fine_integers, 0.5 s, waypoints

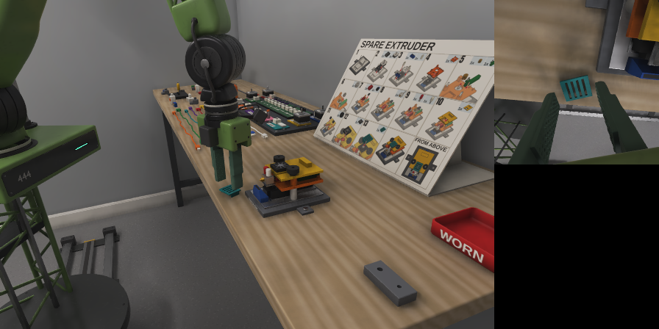R 669 -54 24, 0 0 -100, 78 -62 0, 46. Base. Camera 846 -644 317, -21 90 -38, 98 20 -7
66943,-5397,2402,28255,13662,19,4607,0,0,0

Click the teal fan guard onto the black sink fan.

67075,-5354,498,28292,13627,-14,4607,-1,3,-2
